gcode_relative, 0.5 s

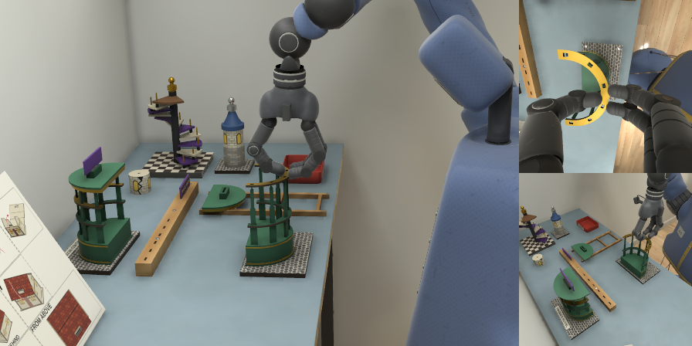R 435 70 973, 5 2 -100, -91 -42 -5, 6, tips 0 -17 159, 15 12 160, -15 12 160. Base. Camera -379 1403 1543, 52 -79 -34, -84 -54 -4

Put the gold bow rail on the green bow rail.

G91 G1 X0.0 Y0.3 Z-10.4 A-0.1 B-0.3 C0.0 S0.0
